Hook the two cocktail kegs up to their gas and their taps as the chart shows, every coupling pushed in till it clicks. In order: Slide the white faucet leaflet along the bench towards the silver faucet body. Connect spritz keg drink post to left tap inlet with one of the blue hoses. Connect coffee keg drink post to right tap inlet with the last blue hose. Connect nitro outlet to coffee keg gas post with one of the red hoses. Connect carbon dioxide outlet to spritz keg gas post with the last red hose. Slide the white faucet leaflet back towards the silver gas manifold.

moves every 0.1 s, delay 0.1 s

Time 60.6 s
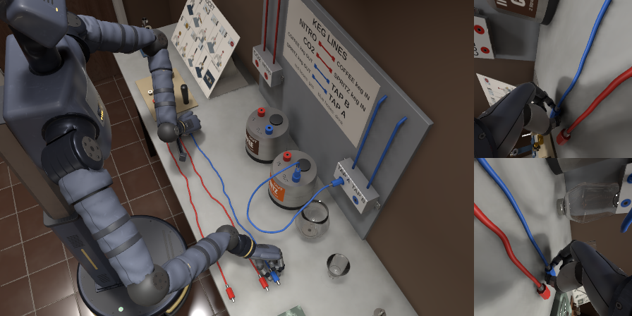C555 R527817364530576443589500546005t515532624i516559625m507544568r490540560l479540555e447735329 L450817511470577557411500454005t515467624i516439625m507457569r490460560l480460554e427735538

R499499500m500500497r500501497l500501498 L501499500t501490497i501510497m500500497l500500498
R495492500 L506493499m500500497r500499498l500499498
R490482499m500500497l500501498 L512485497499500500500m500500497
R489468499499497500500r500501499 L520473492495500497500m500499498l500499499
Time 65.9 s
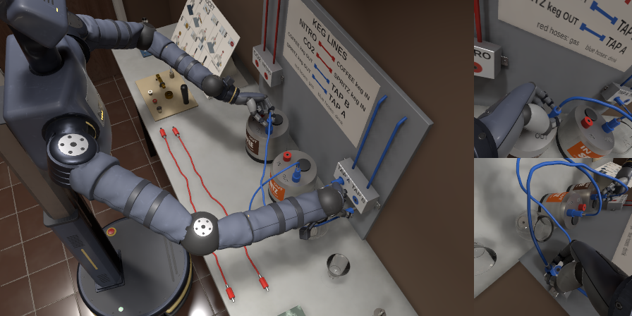C555 R575763390573569497463543582005t515532624i516560625m507545563r490543556l478542551e479706347 L525770479550551430418501442006t515467624i515439625m507455563r490457556l478458551e417735547

hold
L500502501t502488496i502511496
Lt502485495i502514495
L500501500t502483494i503516494
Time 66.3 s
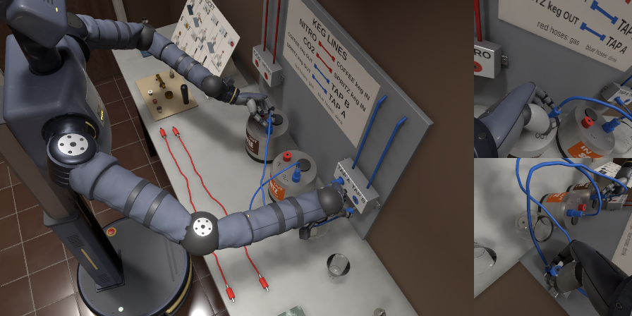C555 R575763390573569497463543582005t515532624i516560625m507545563r490543556l478542551e479706347 L525770480550551430418502442005t516467624i516439625m507455563r490457556l478458551e417736546

Lt501481493i503518493
Lt502478492i504521492
Lt503471487i505528487
Lt504464482i506534482
L500501500t503471488i504527488m500499500
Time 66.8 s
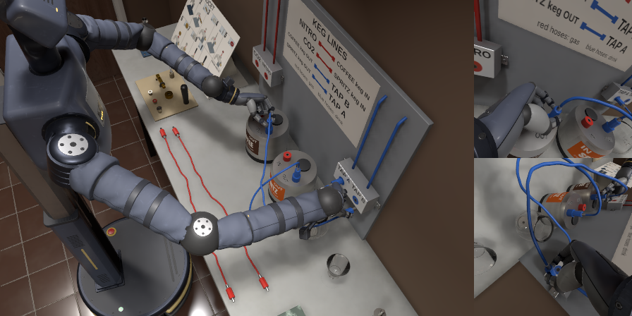C555 R575763390573569497463543582005t515532624i516560625m507545563r490543556l478542551e479706347 L525770480550551430418501442004t516467624i517440625m507455563r490457556l478458551e417736546

L500503500t502476490i503523490
L499507500t504472488i505527488
L499510500t504468485i505531484
L499512500500500501500t504465482i504535481
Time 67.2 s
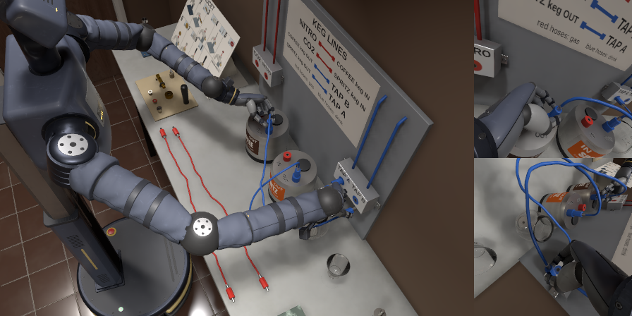C555 R575763390573569497463543582005t515532624i516560625m507545563r490543556l478542551e479706347 L525771479551550430418502442005t516466624i517439625m507455563r490457556l478458551e417737546

L498514499t504463480i507536479
L497517499501500502500t504463481
L497518499t503464481
L497519499501500503500t503464481i507537479
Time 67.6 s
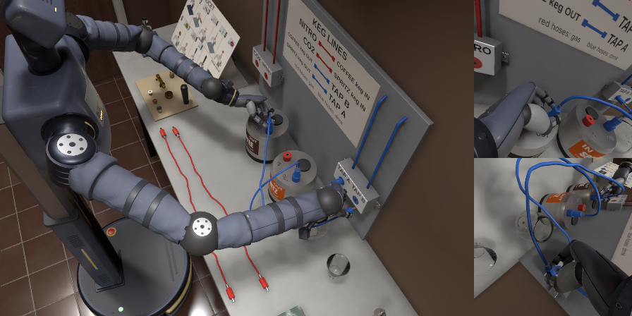C555 R575762390573569497463543582005t515532624i516560625m507545563r490543556l478542551e479706347 L525773480551551430418502442004t517465623i517439625m507455563r490457556l478458551e416738545

hold
hold
hold
hold
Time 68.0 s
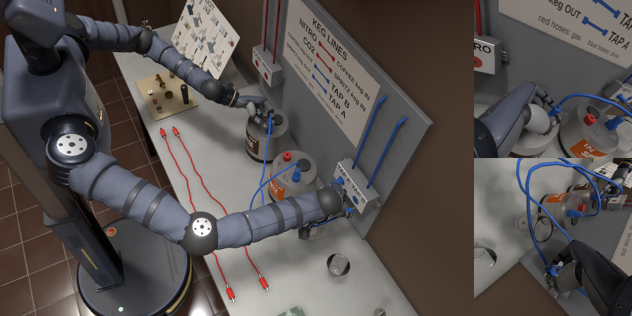C555 R575763390573569497463543582005t515532624i516560625m507545563r490543556l478542551e479706347 L525774480551551431418503442003t518464623i516438625m507455563r490457556l478458551e416738545

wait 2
L498511500
L499508500499500502500t501474489i504529487
L500504500498500501500t500491497i501510497
R501501501t504524491 L500501499t500501500i500499500
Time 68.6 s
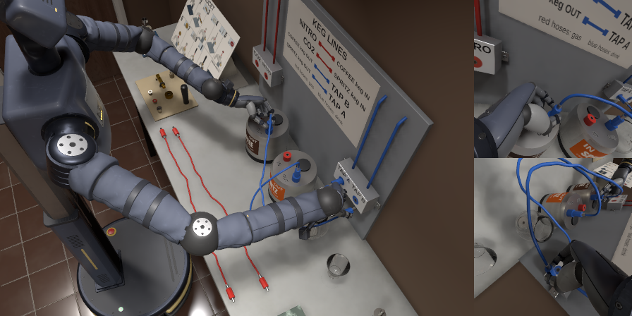C555 R575763390573569497463543582005t515532624i516560625m507545563r490543556l478542551e479706347 L525773480551551430419502442004t518465623i517438625m507455563r490457556l478458551e416738545

R500502504500500501500 L500500499t500501500i499498500
R500504509 Lt501502500i500497500
R500507516 Lt500503500i500497500
R500509520499500501500 L500500500t499512500i500491500m500501505r500502504l501502503
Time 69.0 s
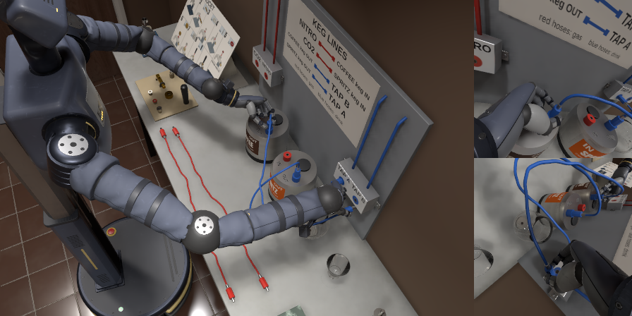C555 R575764394572569497462542582005t516532624i516559625m507545563r490543556l478542551e480707349 L525773479550551430418501442009t518468623i516434625m507455563r490457556l478458551e416738545

R503506516 L498499504t498510501i499493500m500502507r500501504l500502504
R506502510 L494497509i499497500m500502507r500502507l501502507e495494509
R507501505 L490494516m499500506l500501506e490490515
R506500503 L488492521t499501500m499500504r500500503l500501505e486490518
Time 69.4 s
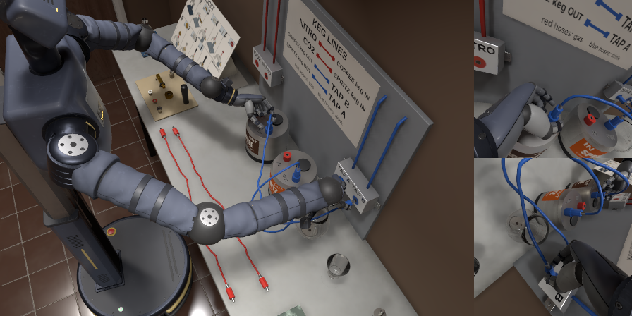C555 R577766398571570497462543582005t516532624i516559625m507545563r490543556l478542551e482707355 L523772483550551430419501442021t516478624i515428625m507457571r490460563l479461557e414736548

R504499503 L491495515m500500503r500500502l500500506e489493513
R503499502 L496498505r500500502l500500502
Ll500500499
Rt500524490 Ll500500498
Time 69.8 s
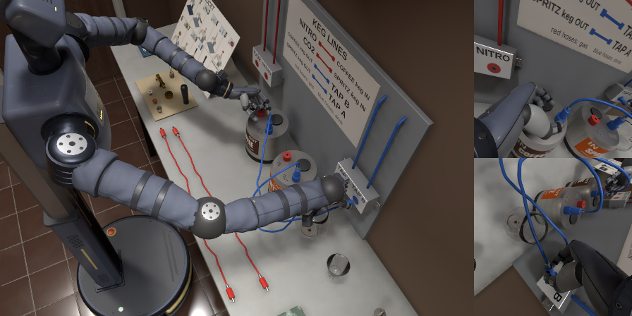C555 R578766399571570497462543582005t518532624i516559625m507545563r490543556l478542551e483708357 L520770486550550430418501442021t515478624i515428625m506457574r490459565l479461561e412734552

hold
R503500501
hold
hold
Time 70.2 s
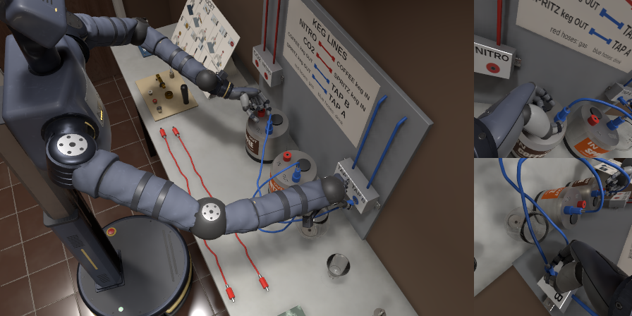C555 R578766399571570497462543582005t518532624i516560625m507545563r490543556l478542551e483708357 L520770486550550430418501442021t515478624i515428625m507457574r490459565l479461560e412734552

Rt499524491i504476489
hold
L502501500
L502502501
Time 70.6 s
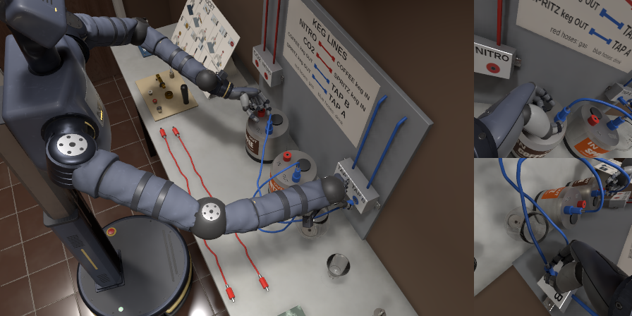C555 R578766399571570497462543582005t517532624i518559625m507545563r490543556l478542551e483708357 L520770486550550430418501442021t515478624i515428625m507457574r490459565l479461560e412734552

hold
hold
hold
R500500501
R498500500
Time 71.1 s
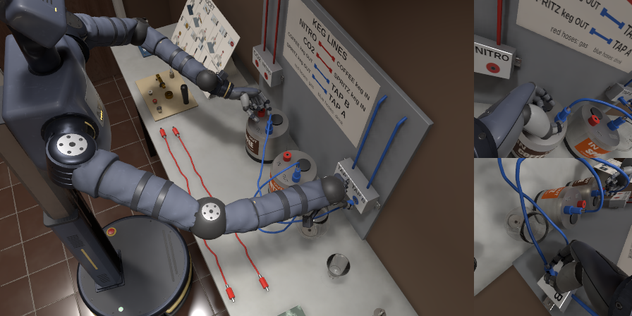C555 R578766399571570497462543582005t517532624i518559625m507545563r490543556l478542551e483707356 L520771486550550430418501442021t515478624i515428625m507457574r490459565l479461560e412734551

R496501499
R495500497 L500500500
hold
hold
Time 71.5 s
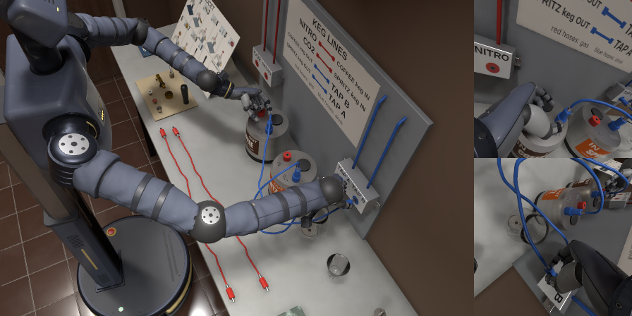C555 R577766398571570497462543582005t514532624i518559625m507545563r490543556l478542551e482707354 L521771487550550430418501442021t515478624i515428625m507457574r490459565l479461560e412734551

Rt505524491
hold
hold
hold
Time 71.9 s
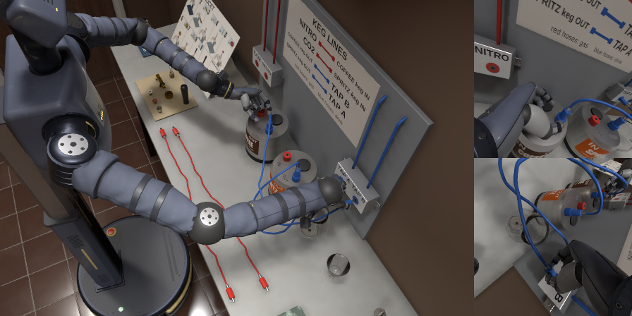C555 R577766398571570497462543582005t514532624i518559625m507545563r490543556l478542551e482708354 L520771487550550430418501442021t515478624i515428625m507457574r490459565l479461560e412734551

hold
hold
hold
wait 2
R500500501501502499500t505524491
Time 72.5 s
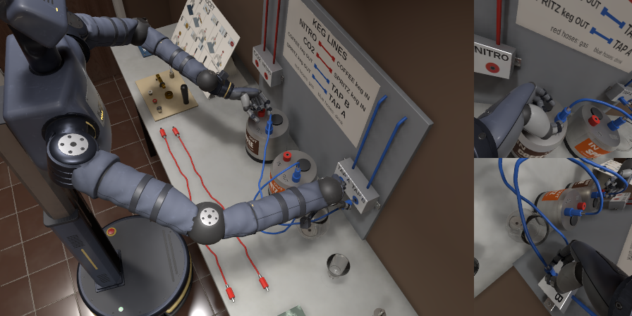C555 R576766398571570497462543582005t514532624i518559625m507545563r490543556l478542551e482708354 L520771486550550430418501442021t515478624i515428625m507457574r490459565l479461560e412734551

R500500502501503498500e499497496
R500500502501504498500
R502498502501504497500
R503499503501503498500
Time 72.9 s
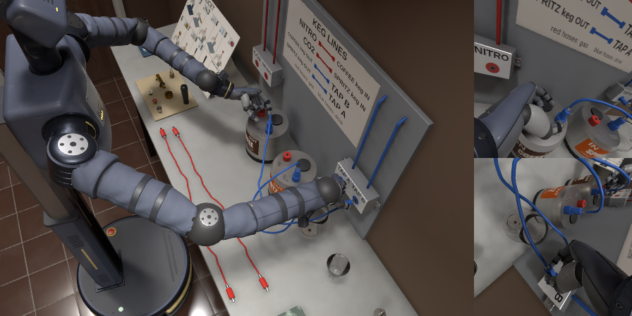C555 R577766399573568494467542584005t515532624i518559625m507545563r490543556l478542551e481707352 L520771486550550430418501442021t515478624i515428625m507457574r490459565l479461560e412734551

R504500502t505524491
R504500502
hold
hold
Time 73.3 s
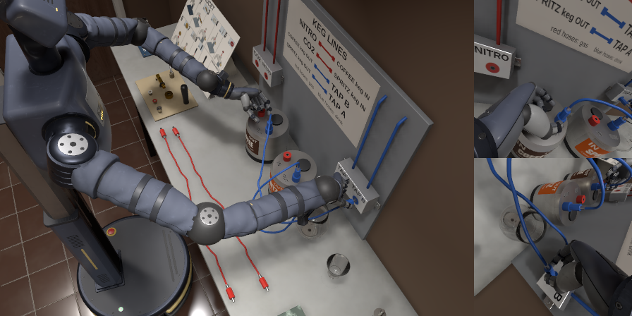C555 R578766400574567493469542585005t517532624i518559625m507545563r490543556l478542551e482707354 L520771486550550430418501442021t515478624i515428625m507457574r490459565l479461560e412734551

hold
hold
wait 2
R502499500t505535484i505467482
R504499500500499500500t506538481i506464479
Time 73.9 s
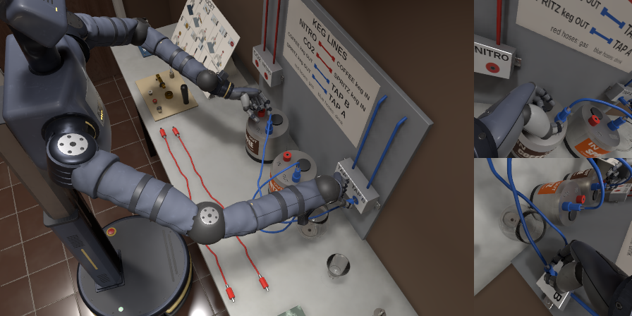C555 R578766400574567494469542585005t517532624i518559625m507545563r490543556l478542551e482707354 L520771486550550430418501442021t515478624i515428625m507457574r490459565l479461560e412734551

R506499500500498500500t506539480i507463478
R509498500500497500500
R512497500
R514497499500499499500t503538480
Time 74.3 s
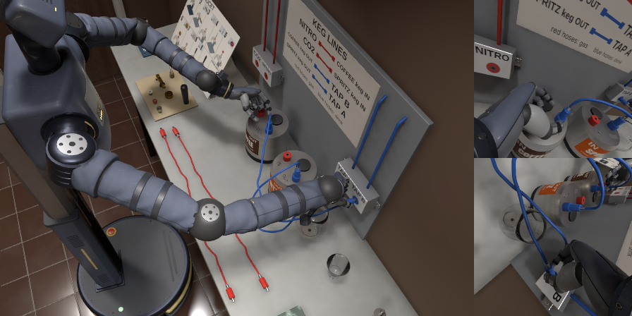C555 R579766400573568496465542584004t519533624i516559625m507545563r490543556l478542551e483708358 L520770486550550430418501442021t515478624i515428625m507457574r490459565l479461560e412734551

R516497500
R517498500500500498500t500536481
R516498501
hold
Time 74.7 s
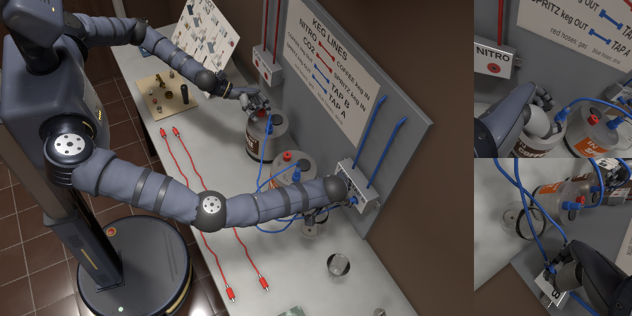C555 R581765400573568497464542583002t522537622i515563626m507545563r490543556l478542551e484708362 L519770486550550430418501442021t515478624i515428625m507457574r490459565l479461560e412734551

hold
R514499502
hold
hold
R515499501
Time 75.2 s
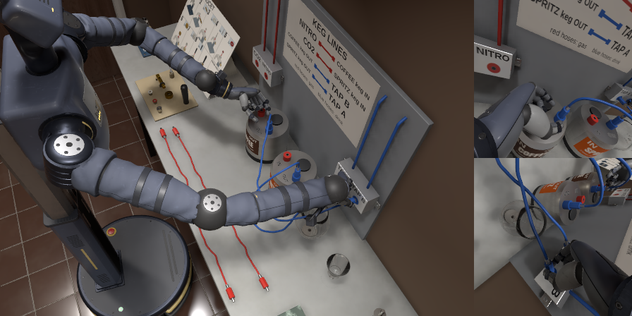C555 R581765400573568497464542583001t523538622i515564626m507545563r490543556l478542551e485707363 L519770486550550430418501442021t515478624i515428625m507457574r490459565l479461560e412734551

R516498500
R516498498
R516498497t497530484i509456477
R516498497
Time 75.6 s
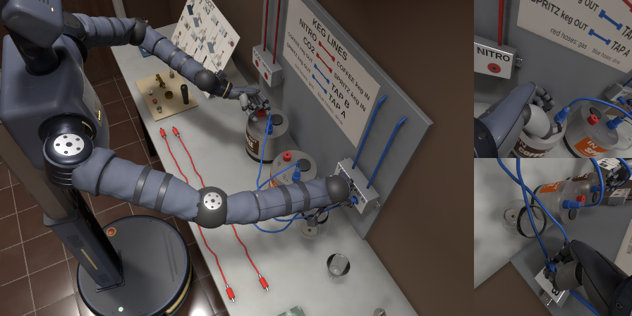C555 R582765400573568498463542583000t524542621i515568626m507545563r490543556l478542551e485707364 L519770486550550430418501442021t515478624i515428625m507457574r490459565l479461560e412734551

R515499497
hold
hold
Rt495524486i509451476
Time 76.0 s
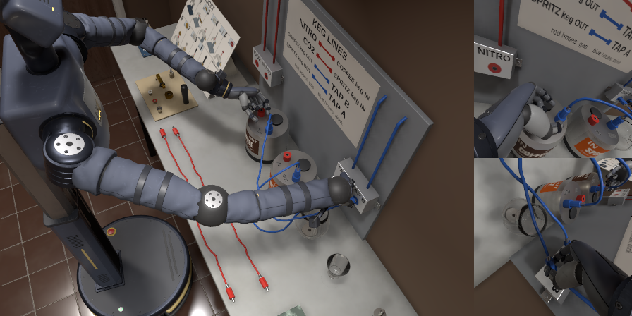C555 R582765399573568498463542583000t525545620i515571626m507545563r490543556l478542551e485707364 L519770486551550430418501442021t515478624i515428625m507457574r490459565l479461560e412734551

hold
R514500499
R514499498
R515499496
R516499495
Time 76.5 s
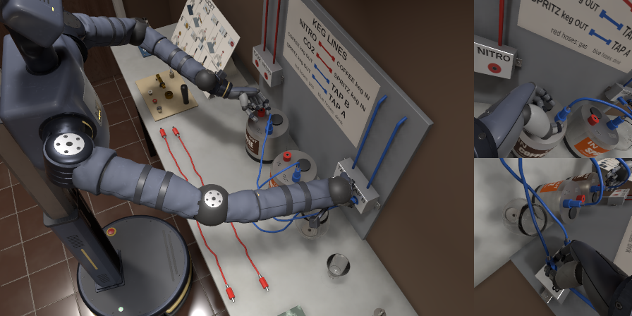C555 R583764399573569498462542583000t525547619i515572626m507545563r490543556l478542551e485707365 L519770487551550430418501442021t515478624i515428625m507457574r490459565l479461560e412734551

R516499494
R516499493501503497500
R516499493
Rt495519489
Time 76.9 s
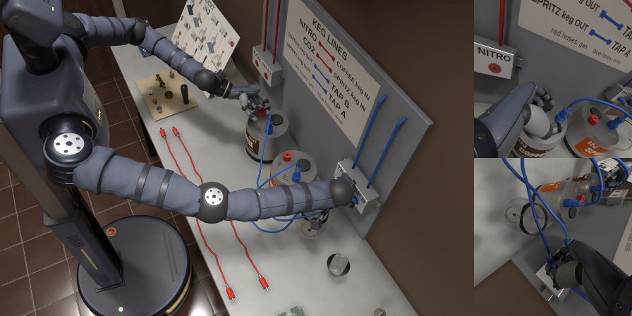C555 R583764398573568499462541583000t525550618i515576626m507545563r490543556l478542551e486707366 L519770487551550430418501442021t515478624i515428625m507457574r490459565l479461560e412734551

hold
hold
R516500494
R517500492
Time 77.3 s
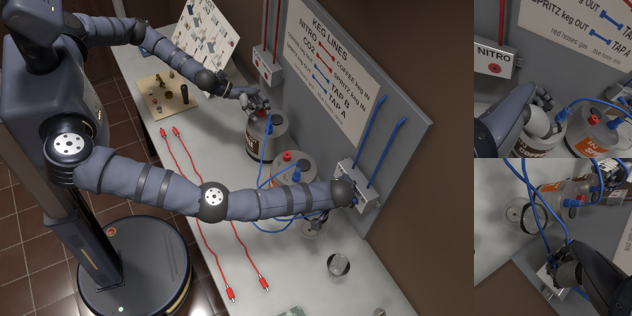C555 R583764398573569499462541583000t524551618i515577626m507545563r490543556l478542551e486707366 L519770487551550430418501442021t515478624i515428625m507457574r490459565l479461560e412734551

R517500491
R517500491
R517500491
R517500491
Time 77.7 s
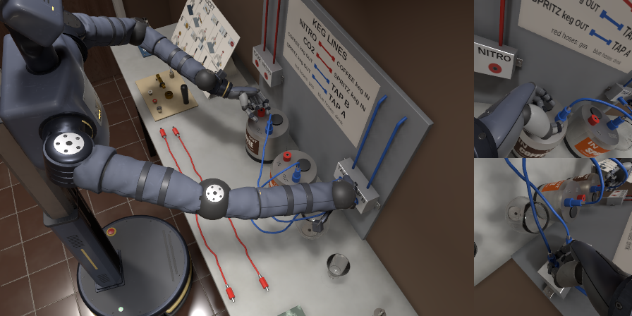C555 R584764396573569500461541583000t522555616i516581626m507545563r490543556l478542551e486707369 L519770487551550430418501442021t515478624i515428625m507457574r490459565l479461560e412734551

Rt498512492i508440475
R514499494
Rt500511493
hold
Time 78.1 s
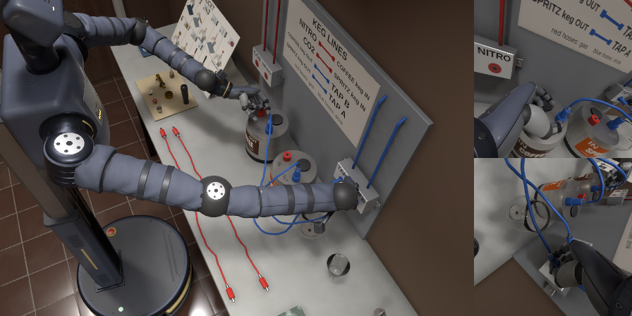C555 R585764396573569500461541582000t519556615i517582626m507545563r490543556l478542551e486706369 L519770487550550430418501442021t515478624i515428625m507457574r490459565l479461560e412734551

hold
hold
R511500497
R507501499
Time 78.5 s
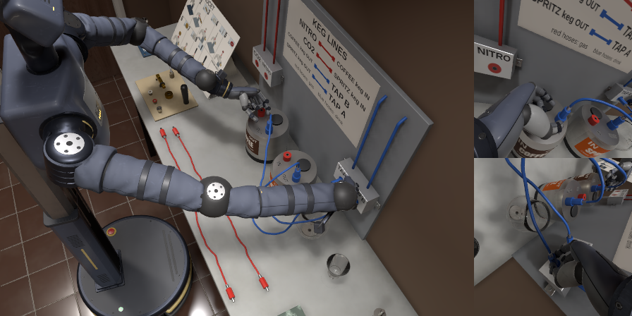C555 R585764396573568499462542583000t519555615i517582626m507545563r490543556l478542551e486707368 L519770487550550430418501442021t515478624i515428625m507457574r490459565l479461560e412734551

R503502502500504498500
R499503505
R496503507t501515491i507442476
R493502508500502500500t502518489i508445477
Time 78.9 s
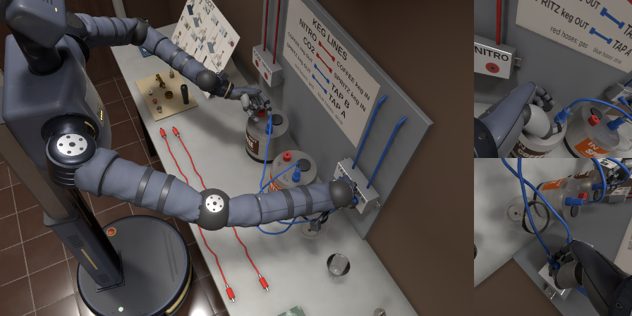C555 R583765397574567497465543583000t518549618i515575626m507545563r490543556l478542551e484708361 L520771486550550430418501442021t515478624i515428625m507457574r490459565l479461560e412734551

R491502509t503521487i508448478
R490503509t502519489i506461487
R491502508t500510496i502489498
Rt500505498i501506500
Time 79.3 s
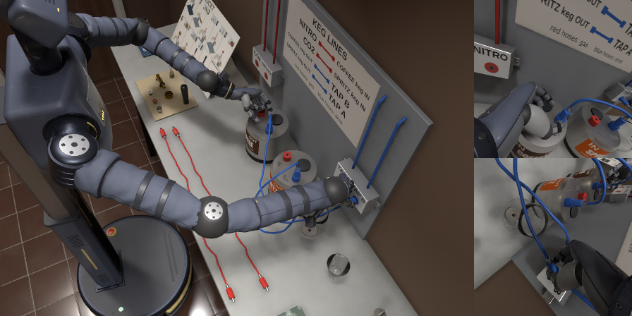C555 R581766399574567496466543584002t517540621i514568626m507545563r490543556l478542551e483708358 L521771486550551430418501442021t515478624i515428625m507457574r490459565l479461560e412734551

Rt500506497i500509500
Rt501506497i500509500
Ri500504500
Ri500498500
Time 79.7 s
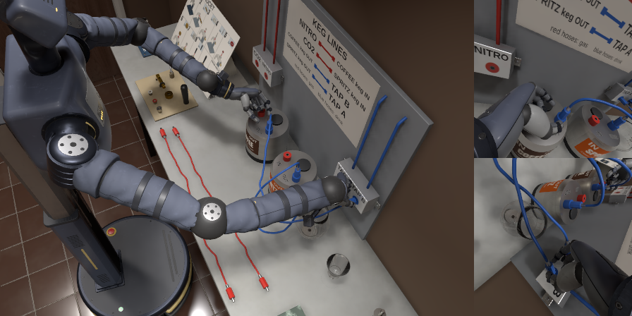C555 R581766400574567496466542584009t516537622i515577626m507545563r490543556l478542551e483708357 L521771486550551430418501442021t515478624i515428625m507457574r490459565l479461560e412734551

Rt502510496
Rt502511495i500497500
R497501501499498502500t502512495
R496501500499496503500t502514494
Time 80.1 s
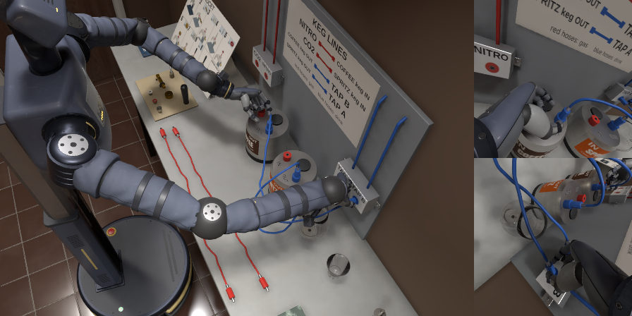C555 R581766399573568496465543583006t516538621i515573626m507545563r490543556l478542551e483708358 L521771486550551430418501442021t515478624i515428625m507457574r490459565l479461560e412734551

R496501501t503514494
Rt504514494
Rt504514493
Rt501495503i500491499m499498512r500498510l501497509
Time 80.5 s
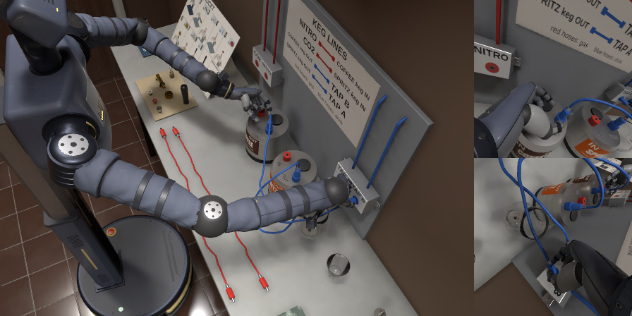C555 R581766399573569497463542582003t516541620i515573626m507545563r490543556l478542551e483708358 L521771486550551430418501442021t515478624i515428625m507457574r490459565l479461560e412734551

Rt499490504i500490499
Rt499490504i500491499
Ri501493500
R500501499t500497501i500496500
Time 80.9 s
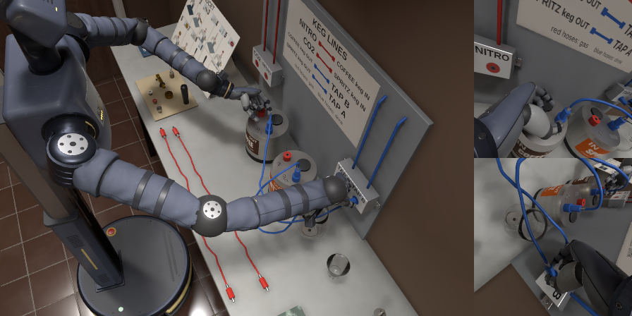C555 R580766400572569498462542582008t515531624i515564626m506543574r490541566l479539559e483708358 L520771487550550430418501442021t515478624i515428625m507457574r490459565l479461560e412734551

Rt502515496i503485495m500501499r500500499l500500499
Rt503530488i505472487m500500497r500500497l501500497
Rt506540479i508463478
Rt505538480i507464479m500500497r500500497l501501497
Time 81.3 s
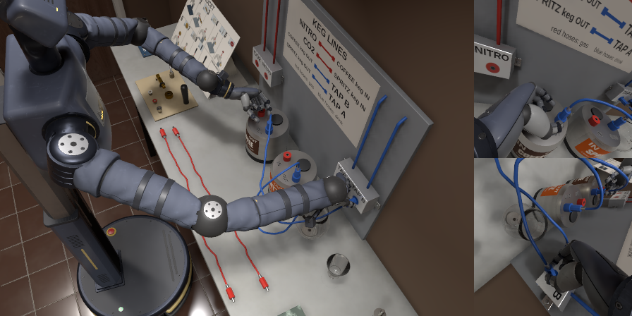C555 R580766400572569498462542582003t515534624i516561625m506543572r490541563l479539557e483708358 L520771487550550430418501442021t515478624i515428625m507457574r490459565l479461560e412734551

Rt505538480i507463478m500500497r500500497
Rt506538480m500500497l500500498
Rm500500497r500501497l500500498
hold
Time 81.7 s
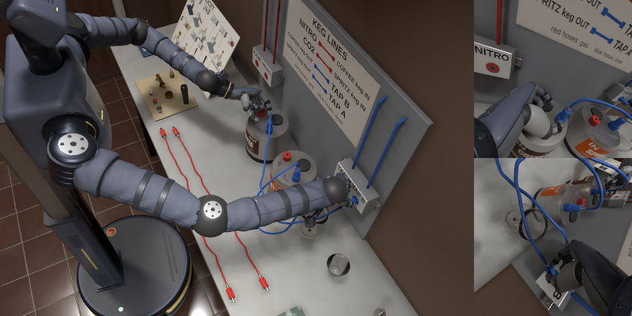C555 R580766400572569498462542582003t514534624i516561625m506544568r490541560l479540554e483708358 L520771487550550430418501442021t515478624i515428625m507457574r490459565l479461560e412734551

Rm500500497r500501497l500501498
R502499500499500502500
R505497501498501503500m500500497r500501498l500501498
R508496502
R511497503i507463479m500501498r500501498l500501499
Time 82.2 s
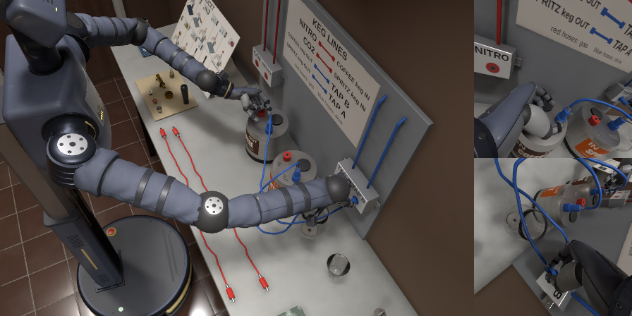C555 R580766400570572496461542582003t515535624i516561625m506544565r490542557l478541552e485707363 L520771486550550430418501442021t515478624i515428625m507457574r490459565l479461560e412734551

R512497503501500498500
R513497503
R512498503
R511498504
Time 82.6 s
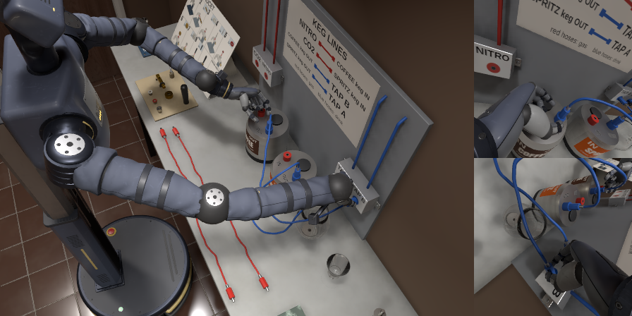C555 R581765400570572496461542582002t517537623i516563626m506545564r490543556l478542551e486707367 L519770486550550430418501442021t515478624i515428625m507457574r490459565l479461560e412734551

R511498504
hold
L504502503
R508499503 L505499509
R506500503500501499500t502528487i505468485m500500499 L507496517
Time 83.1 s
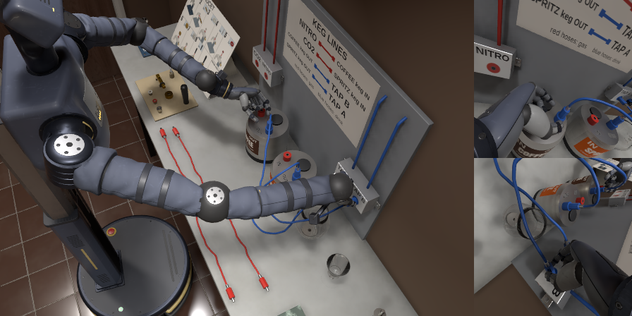C555 R581765400570572496461542582002t517537623i516563626m506545563r490543556l478542551e486707366 L520770487550550430418501442021t515478624i515428625m507457574r490459565l479461560e412733552

R503500501t500510497i501489497m500500499 L507491528501501501500
R501501501t500499500i500501500m500500501e499497491 L506487537503501502500
R501501501t500499500i500502500m500500501 L504487536507500504500
Rt501498499i500504500 L500490528511501507500
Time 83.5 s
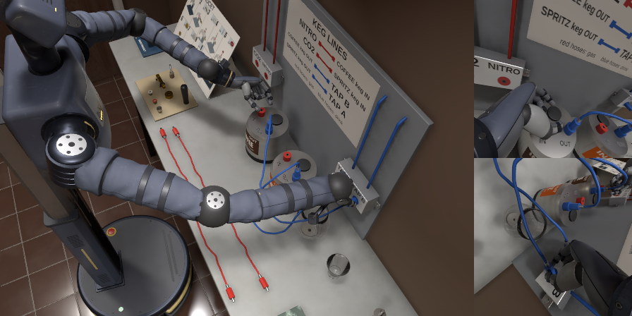C555 R581765400570571496461543582006t517534624i516564626m506545563r490543556l478542551e485706363 L522765500549554431418501442021t515478624i515428625m507457574r490459565l479461560e411722559

Rt500497499i500504500 L497493520514501509500e509459512
R500499500t499488500i500508500m500499504r500500503l501498502 L495496516515501509500e511463507
R497495501t498487501i499505500m500499507r500499504l500499503 L493498512515501509500
R495490502t498492501m500499507r500498507l501498506 L492498510514501509500
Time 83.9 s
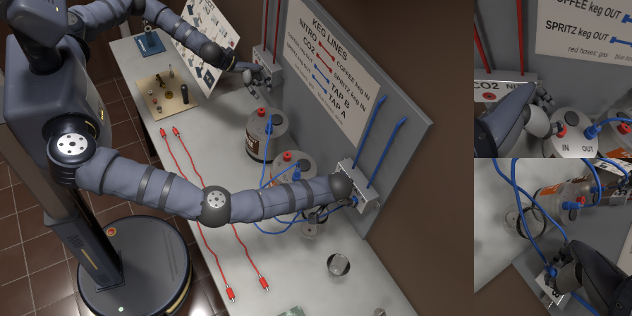C555 R581765400570571496462543582016t517526623i516571626m506544566r490542557l478541552e485706362 L520764509540572444417502444021t515478624i515428625m507457574r490459565l479461560e414707563

R491483505m500500506r500499504 L491499508514501509500
R487479505m500500502r500500504l500500503 L490501507515501509500
R485481499500500501500m500500502r500500502l500500502 L489502506515501508500
R484486490500501501500m500500502r500500502 L489502505514501508500
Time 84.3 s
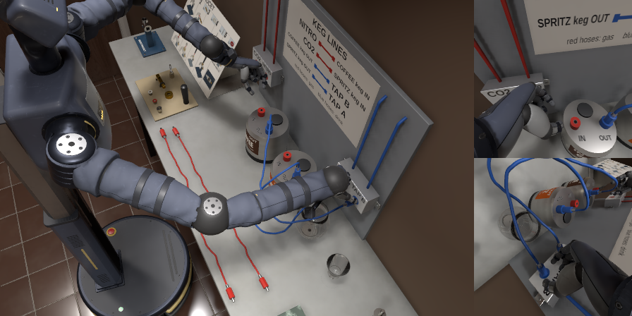C555 R577758402570571496462543582022t515521624i515572626m506543572r490541563l478540557e483702354 L515764513529587460416503446021t515478624i515428625m507457574r490459565l479461560e417700563

R477489481502505500500r500500502 L488504503514501509500e511487495
R471492475503510498500l501500501 L488504501515501509500e512487494
R471498474504514498500r500499501 L486504500515501509500e512491493
R474503478505517498500 L485505499514501509500e511494493
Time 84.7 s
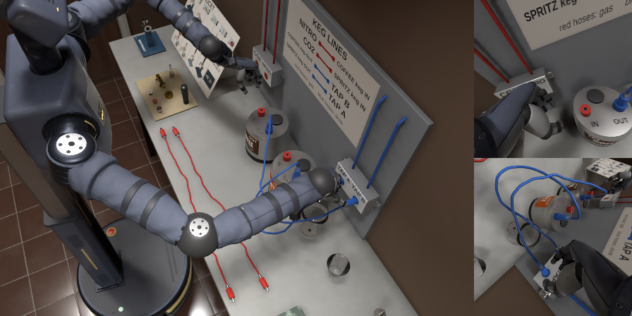C555 R566754392570570490472541587022t515521624i515572626m506543574r490541566l479539559e474700336 L509767515516597480415503448021t515478624i515428625m507457574r490459565l479461560e422695561

R478508483506518498500 L485508501514500508500e512495492
R481511486506518498500 L485509500514501508500e514495490
R482513487505518498500 L483510500514501509500
R482514486505518498500 L481511498514501509500
